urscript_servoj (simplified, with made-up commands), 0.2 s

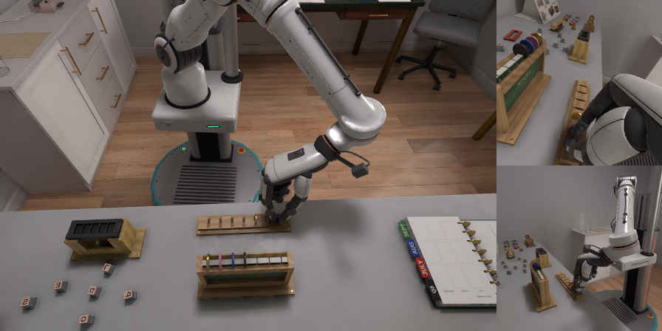R joints -51 39 85 -69 102 132, 549 327 50, 34 -8 -94, -6 -100 6, 0, tips 22 53 177, 23 81 178, 9 62 106, -14 57 94, -31 56 85. Torso joints 437. Camera 888 264 657, -63 -3 -78, -4 100 0
servoj([-0.8884, 0.6831, 1.4791, -1.1994, 1.7770, 2.3110])
rq_move(255)
set_thumb([0.022, 0.053, 0.177])
set_index([0.023, 0.081, 0.178])
set_middle([0.009, 0.062, 0.106])
set_ring([-0.014, 0.057, 0.094])
set_little([-0.031, 0.056, 0.085])
set_torso([0.437])

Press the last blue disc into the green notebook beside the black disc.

servoj([-0.8888, 0.6911, 1.4809, -1.1937, 1.7653, 2.3221])
set_thumb([0.021, 0.057, 0.177])
set_index([0.023, 0.078, 0.178])
set_middle([0.009, 0.062, 0.105])
set_ring([-0.014, 0.057, 0.093])
set_little([-0.030, 0.056, 0.085])
